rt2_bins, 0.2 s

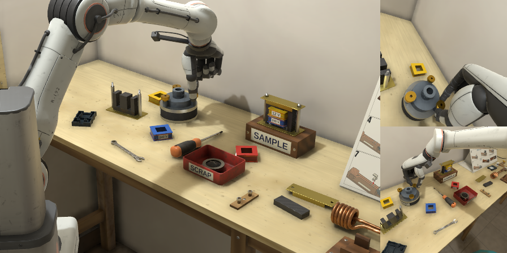R 644 -423 86, 1 1 -100, 98 -21 1, 8, tips 21 45 176, 22 86 178, 9 62 97, -13 57 86, -30 57 78. Base. Camera -1066 -262 799, 90 -8 -43, -8 -100 1

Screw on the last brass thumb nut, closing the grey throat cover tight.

0 127 129 128 129 130 88 255 128 128 128 128 128 128 128 128 127 127 128 127 128 128 127 128 128 128
